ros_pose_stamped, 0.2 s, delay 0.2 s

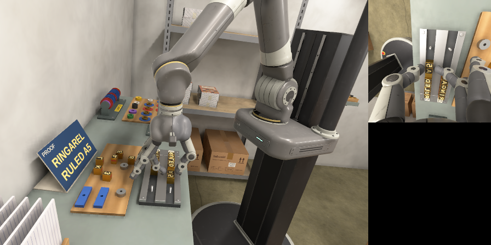R 493 106 64, -9 3 -100, 93 -34 -9, 24, tips 0 -24 176, 30 104 173, 0 23 178, -30 100 174. Base. Camera 726 636 463, -40 -83 -39, -91 38 13
pose: {position: {x: 0.4927, y: 0.1057, z: 0.0637}, orientation: {x: -0.819, y: -0.572, z: 0.027, w: 0.039}}
gripper: {position: 0.0236}
thumb: {thumb_x: 0.0000, thumb_y: -0.0239, thumb_z: 0.1758}
index: {index_x: 0.0303, index_y: 0.1037, index_z: 0.1730}
middle: {middle_x: 0.0000, middle_y: 0.0230, middle_z: 0.1780}
ring: {ring_x: -0.0303, ring_y: 0.1003, ring_z: 0.1745}
base: {forward: 0.0000, left: 0.0000, turn_left: 0.000}

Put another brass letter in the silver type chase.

pose: {position: {x: 0.5111, y: 0.0796, z: 0.0732}, orientation: {x: -0.655, y: -0.755, z: 0.027, w: 0.022}}
gripper: {position: 0.0258}
thumb: {thumb_x: 0.0000, thumb_y: -0.0253, thumb_z: 0.1758}
index: {index_x: 0.0303, index_y: 0.1205, index_z: 0.1606}
middle: {middle_x: 0.0000, middle_y: 0.0231, middle_z: 0.1780}
ring: {ring_x: -0.0303, ring_y: 0.1188, ring_z: 0.1619}
base: {forward: 0.0002, left: 0.0000, turn_left: 0.000}
